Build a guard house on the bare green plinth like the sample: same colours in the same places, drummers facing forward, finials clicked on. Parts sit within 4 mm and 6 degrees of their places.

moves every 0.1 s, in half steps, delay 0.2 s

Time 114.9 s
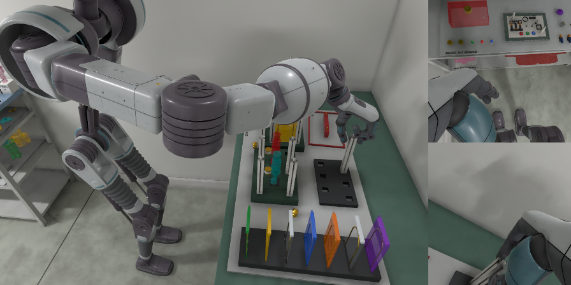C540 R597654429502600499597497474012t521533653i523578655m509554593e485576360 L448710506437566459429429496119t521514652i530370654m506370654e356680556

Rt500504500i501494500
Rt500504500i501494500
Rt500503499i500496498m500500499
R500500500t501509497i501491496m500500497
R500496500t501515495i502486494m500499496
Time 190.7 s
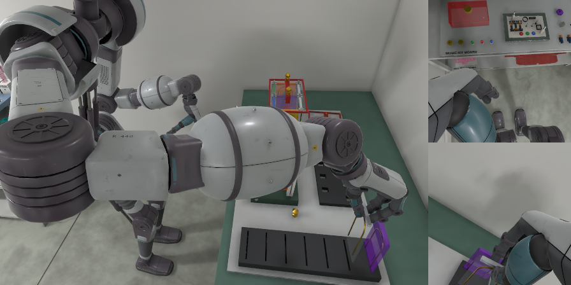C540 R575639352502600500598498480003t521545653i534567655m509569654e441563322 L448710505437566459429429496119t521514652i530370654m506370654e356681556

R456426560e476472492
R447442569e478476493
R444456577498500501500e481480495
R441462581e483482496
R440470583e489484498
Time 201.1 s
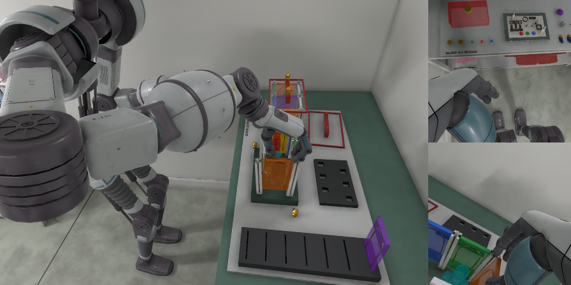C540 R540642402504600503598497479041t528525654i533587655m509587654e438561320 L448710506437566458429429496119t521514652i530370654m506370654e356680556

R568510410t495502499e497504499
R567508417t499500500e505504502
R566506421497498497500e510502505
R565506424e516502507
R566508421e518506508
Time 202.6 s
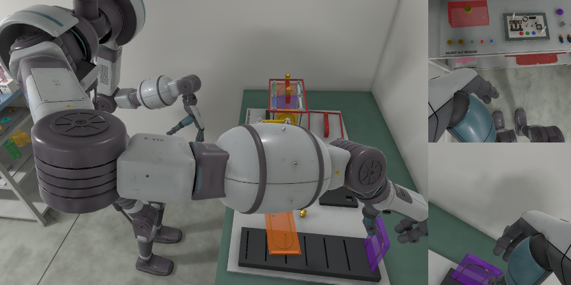C540 R586651345504600500598496480038t521528653i533587655m509587654e449566326 L448710506437566459429429496119t521514652i530370654m506370654e356680556

hold
hold
R505506509499498503500t500502500i500497500m500498500
R509512518500498504500t500505500i500494500m500495500
R512518521501500504500i500494500
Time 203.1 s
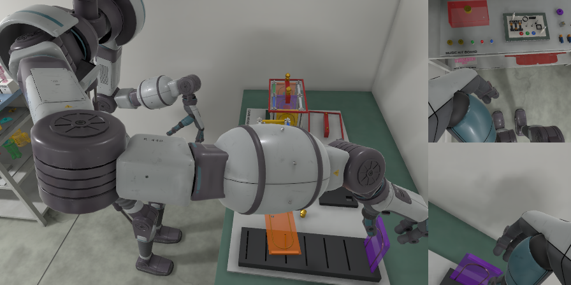C540 R586651345505600500598495480038t521528653i533587655m509587654e449566326 L448710506437566459429429496119t521514652i530370654m506370654e356680556

R511520517t500504500i500494500m500495500e520502512
R507524512501500502500t500504500i500494500m500495500
R505524509t500504500i500494500m500495500
R503514503t500504500i500494500m500495500
R500506500t500504500i500494500m500495500
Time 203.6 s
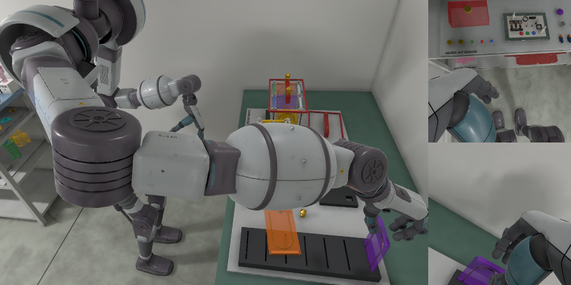C540 R588655349502600500598498481025t521534653i534579655m509580655e454567329 L448710506437566459429429496119t521514652i530370654m506370654e356680556

Rt500504500i500494500m500495500
Rt500504500i500493500m500495500
R500500500t500505500i500493499m500495500
Rt500505500m500495500
Rt500500499i500498500m500495500
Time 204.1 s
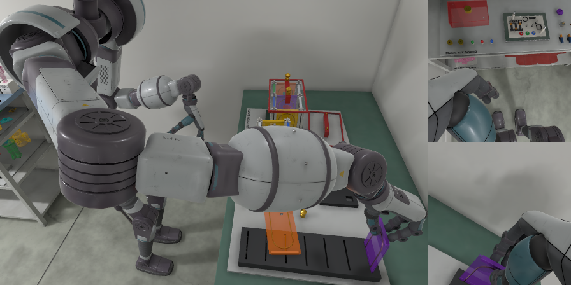C540 R588657349502600500598498481010t521540653i534569655m509572655e454568330 L448710506437566459429429496119t521514652i530370654m506370654e356680556

Rt500502500m500498500
R500500500t501508498i499495498m500498498
R500496500t501515496i498493497m500496497
R500480500t502519494i498491496m500494496
R500460500
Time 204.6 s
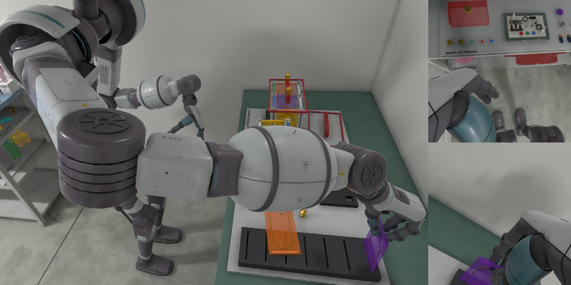C540 R588657349502600500598498481005t521542654i534566655m509568655e454568330 L448710506437566459429429496119t521514652i530370654m506370654e356680556

R500444500500496500500i498490496m499493497
R499436503500488500500e490472495
R497422508500478500500
R491412514500468500500
R482414526500464500500
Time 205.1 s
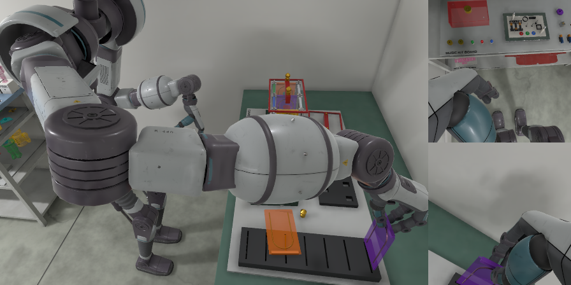C540 R588647349502600500599498485003t521544653i535566655m509568654e452564329 L448710506437566458429429496119t521514652i530370654m506370654e356680556

R474420538500464500500e478482487
R466430552500464500500e476480488
R460442563503464501500e476486488
R457454572503464501500e479494489
R452468576503464501500e481498490
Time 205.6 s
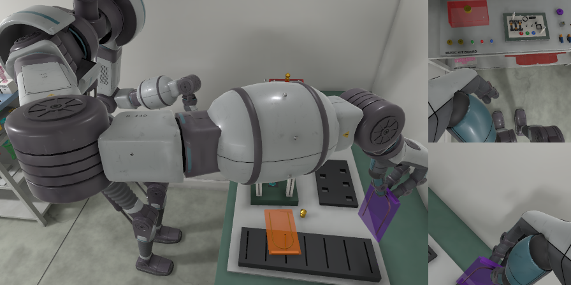C540 R583625357503600500599497515003t521544653i535566655m509568654e446558325 L448710505437566458429429496119t521514652i530370654m506370654e356680556

R450474577503462501500
R451474579503462501500
R451478579503464501500
R451476579503464501500e497498499
R451476579501464502500e500498500
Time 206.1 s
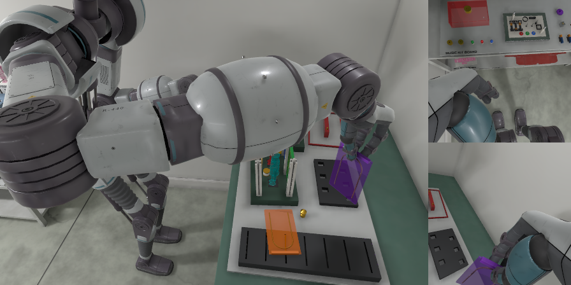C540 R571616377503600501588497547003t521544653i535566655m509568654e441558323 L448710506437566458429429496119t521514652i530370654m506370654e356680556

R452476581501464502500e506494504
R450478581503464501500
R451474579503462501500
R450478577503462503500
R451478579503464503500e519498510
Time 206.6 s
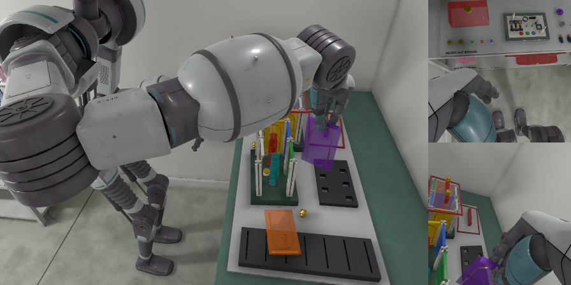C540 R558609398503600503568496573003t521544653i535566655m509568654e441557323 L448710506437566458429429496119t521514652i530370654m506370654e356680556

R452478581501464502500e522492513
R452478581501464502500e528494517
R451484579501464502500e528500517
R455500573503464501500e531504518
R470526550503470501500
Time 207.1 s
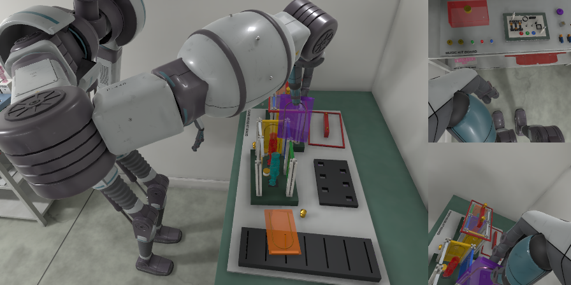C540 R545603419502600504541495591003t521544653i535566655m509568654e446556325 L448710506437566459429429496119t521514652i530370654m506370654e356681556

R486540525501480504500
R496530506
R500512500
hold
R498500501
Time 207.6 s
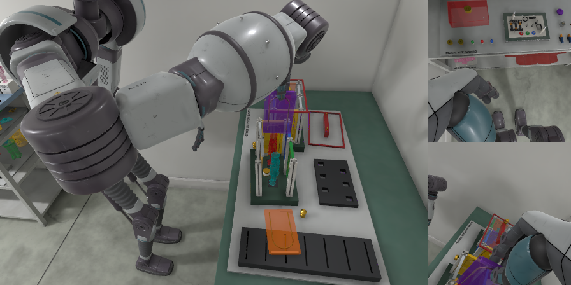C540 R538608430500600505519495598003t521544653i535566655m509568654e452559328 L448710506437566459429429496119t521514652i530370654m506370654e356681556

hold
hold
hold
Rt503517495
R498502501
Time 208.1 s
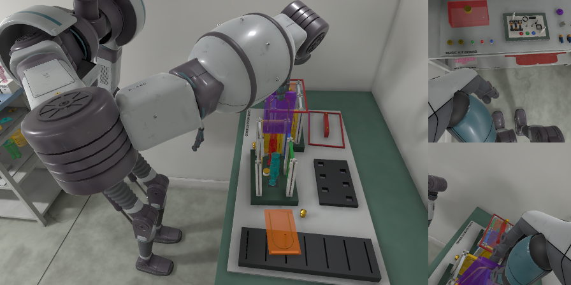C540 R538608430500600505520495598003t521544653i535566655m509568654e452559328 L448710506437566459429429496119t521514652i530370654m506370654e356680556

R499506503497502499500
R501510502
R501510502497502499500
R500512500
R500510500
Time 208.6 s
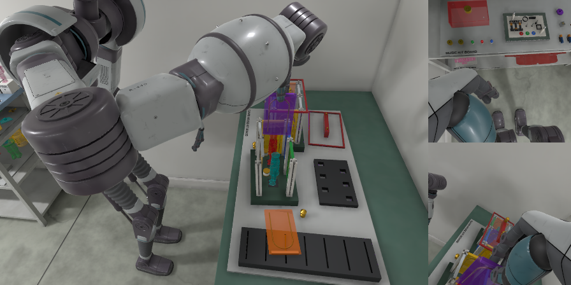C540 R538609430500600504521496598002t521544653i535566655m509568654e452559328 L448710506437566459429429496119t521514652i530370654m506370654e356680556

R500512500
R500512500
R500512500
R500510500
R500512500
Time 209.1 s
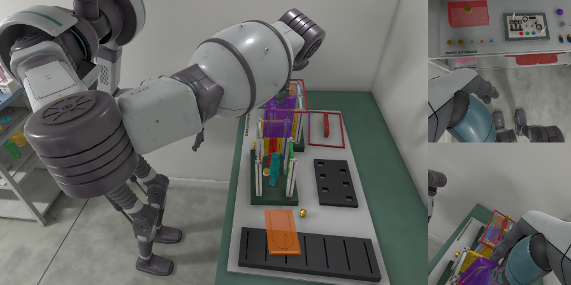C540 R538612430500600504521496598003t521544653i535566655m509568654e452560328 L448710506437566459429429496119t521514652i530370654m506370654e356680556

R500514500
R502500499
hold
hold
hold
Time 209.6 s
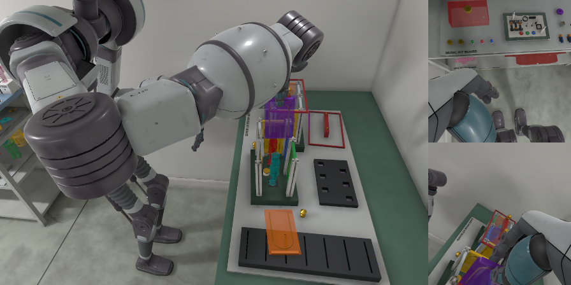C540 R538613430501600504521496598002t522544653i535566655m509568654e452561328 L448710506437566459429429496119t521514652i530370654m506370654e356680556

hold
hold
R500484500
R500470500
R500474500
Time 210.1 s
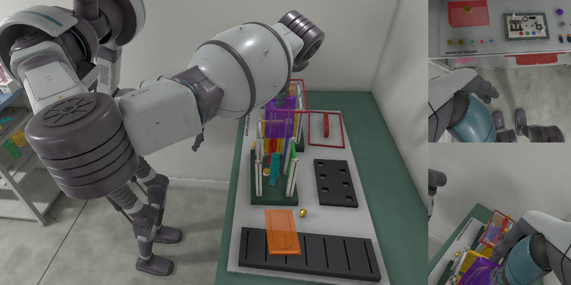C540 R538613430500600504521496598003t522544653i535566655m509568654e452561328 L448710506437566459429429496119t521514652i530370654m506370654e356680556

hold
hold
hold
hold
R501500502499500503500
R499500503497500503500
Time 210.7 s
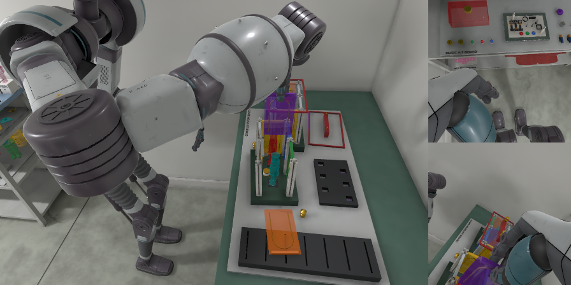C540 R538609430500600504521496598003t522544653i535566655m509568654e452560328 L448710506437566459429429496119t521514652i530370654m506370654e356680556

R499506503
R501510502
R500512500
R500512500
R500512500
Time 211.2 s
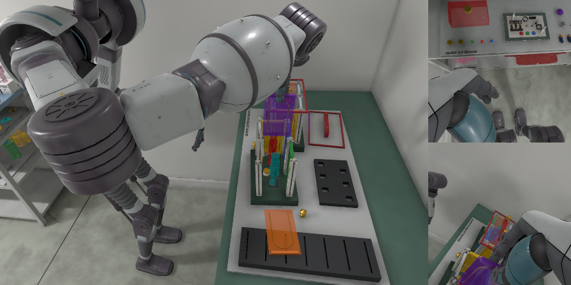C540 R538610431499600502521498598003t522544653i535566655m509568654e453560329 L448710506437566459429429496119t521514652i530370654m506370654e356680556

R500512500
R500510500e497498499
R500512500e500500500
R500512500
R500516500t504517494i496489496m499494497
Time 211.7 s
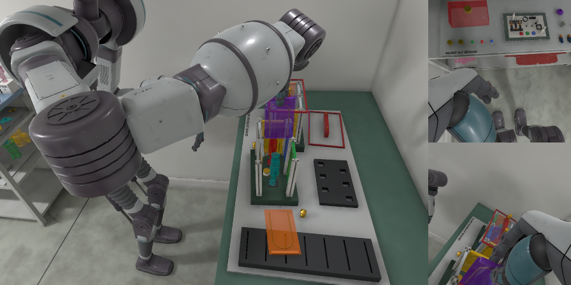C540 R538613431499600502521498598002t522544653i535566655m509568654e453561329 L448710506437566458429429496119t521514652i530370654m506370654e356680556

R502500499
R504498499
hold
hold
hold
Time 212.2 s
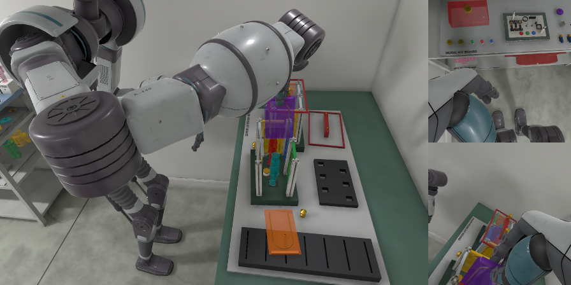C540 R538613431499600502521498598002t522544653i533566655m508568654e453561329 L448710506437566459429429496119t521514652i530370654m506370654e356680556

hold
R500484500
R502470499
R500474500
Rt502517495
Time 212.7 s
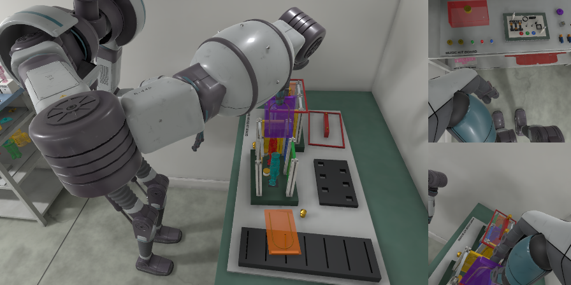C540 R538611431499600502521498598003t522544653i533566655m508568654e453561329 L448710506437566459429429496119t521514652i530370654m506370654e356681556

hold
hold
hold
hold
R500500500501498502500
R500500500501498504500
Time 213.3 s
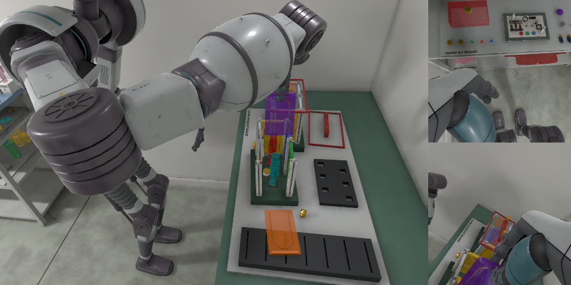C540 R538609431499600502521498598003t521544653i533566655m508568654e453560329 L448710506437566459429429496119t521514652i530370654m506370654e356680556

R500500500501498504500
R501500497501496504500
R501500497500496504500
R500502500500498504500
R500502500501498504500
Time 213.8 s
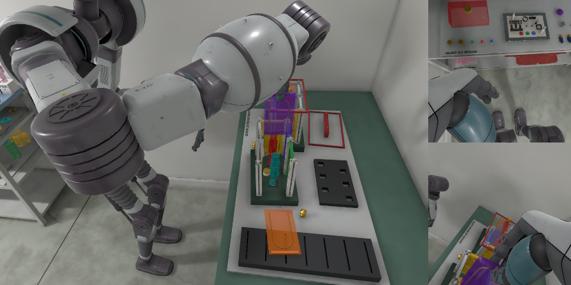C540 R538609431496600503519497598003t521544653i533566655m508568654e454561330 L448710506437566459429429496119t521514652i530370654m506370654e356680556

R500504500
R500508500
R500512500e501494502
R500514500e497498499
R500510500
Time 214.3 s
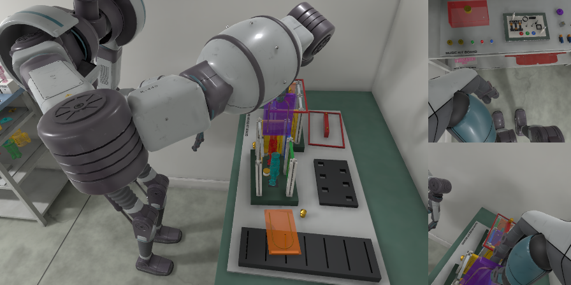C540 R538610431494600504518497598003t521544653i533566655m508568654e455561330 L448710506437566459429429496119t521514652i530370654m506370654e356680556

R500512500
R500510500
R500512500
R500514500
R501516497m500495499
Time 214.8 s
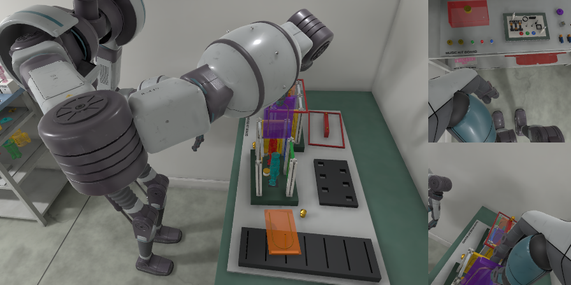C540 R538613431494600504518497598003t521544653i533566655m508568654e455562330 L448710506437566459429429496119t521514652i530370654m506370654e356680556

R502500499
hold
hold
Rt502516495m500493497
hold
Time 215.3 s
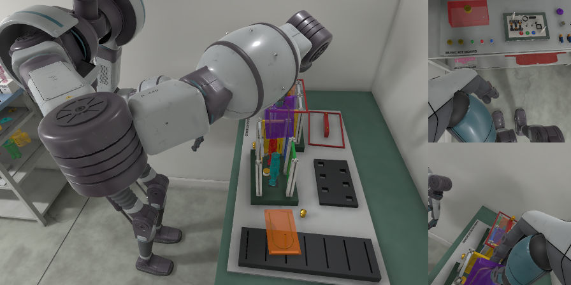C540 R538613431494600504518497598002t521544653i533566655m509569655e455562330 L448710506437566459429429496119t521514652i530370654m506370654e356680556

hold
hold
hold
R501482497
R499466498
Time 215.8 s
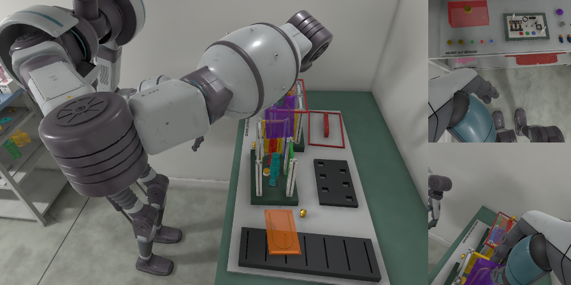C540 R538613431494600504518497598002t521544653i533566655m509569655e455562330 L448710506437566459429429496119t521514652i530370654m506370654e356680556

R500472500
hold
R500502500
Ri498489496m499493496
hold
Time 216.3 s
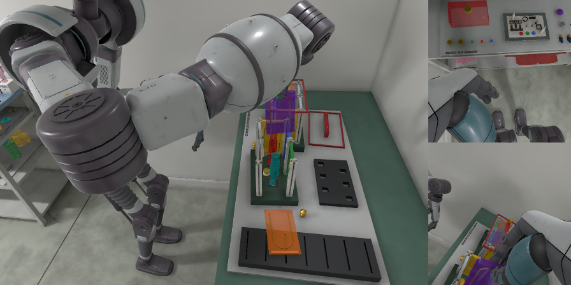C540 R538609431494600504518497598002t521544653i533566655m509569655e455561330 L448710506437566459429429496119t521514652i530370654m506370654e356680556

hold
hold
R500500500499502503500
hold
R502498499499504503500
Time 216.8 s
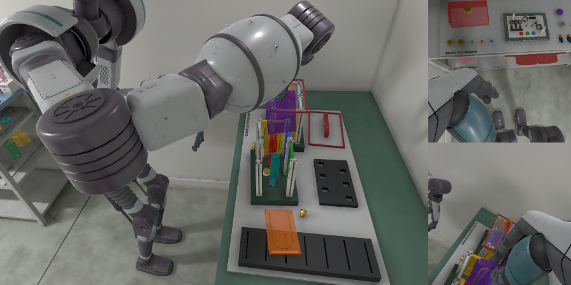C540 R538609430494600504518497598002t521544653i533566655m509568655e455561330 L448710506437566459429429496119t521514652i530370654m506370654e356680556

R500498500500504504500
R500498500500504504500
hold
R500500500500502504500
R500500500500504504500
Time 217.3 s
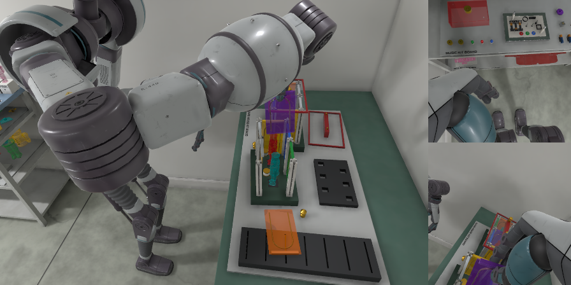C540 R538608430491600503521499598002t521544653i533566655m509568655e455560331 L448710506437566459429429496119t521514652i530370654m506370654e356680556

R500500500500504504500
R500500500499504503500
R500500500499504503500e501490502
R500500500500502504500
R500498500500502504500
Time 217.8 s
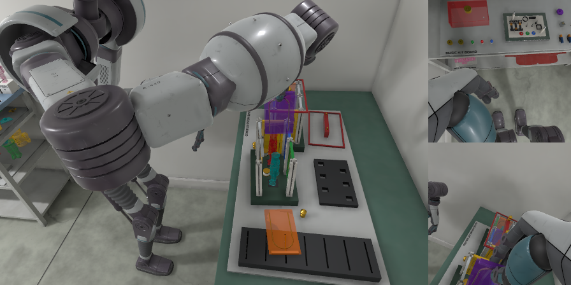C540 R538609430487599503524500597002t521544653i533566655m509568655e456560331 L448710506437566459429429496119t521514652i530370654m506370654e356680556

R500502500500504504500
R500504500
R499510498
R497512499
R500512500
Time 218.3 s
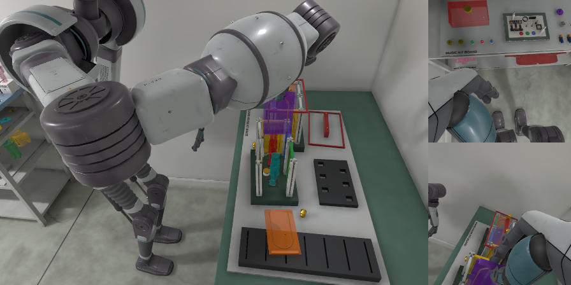C540 R537609430484599503527501596002t521544653i533566655m509568655e456559332 L448710506437566459429429496119t521514652i530370654m506370654e356680556

R500510500
R500512500
R500512500
R500512500
R500510500
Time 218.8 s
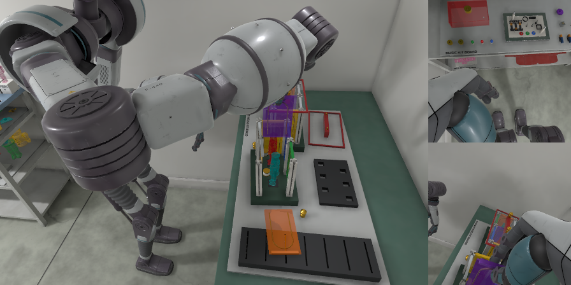C540 R537612430484599503527501596002t521544653i533566655m509568655e456561331 L448710506437566459429429496119t521514652i530370654m506370654e356680556

R500512500
R500514500
R500514500
R502498499
hold
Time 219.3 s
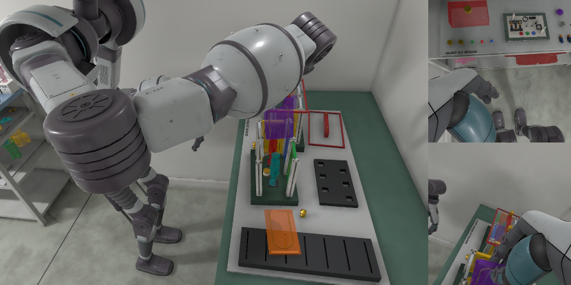C540 R537614430484599503527501596002t521544653i533565655m509568654e456562331 L448710506437566459429429496119t521514652i530370654m506370654e356680556

Rt504514496m499493498
hold
hold
hold
hold
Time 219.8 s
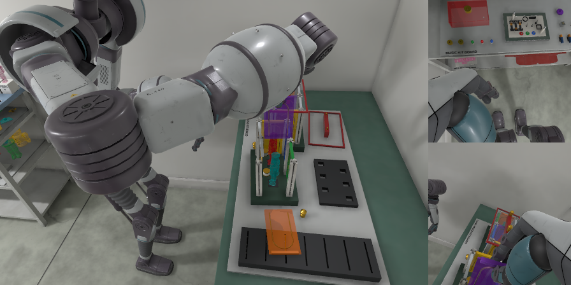C540 R537614430484599503526501596000t521546653i533563654m509566654e456562331 L448710506437566459429429496119t521514652i530370654m506370654e356680556

R500484500
R500472500
R500476500
hold
hold
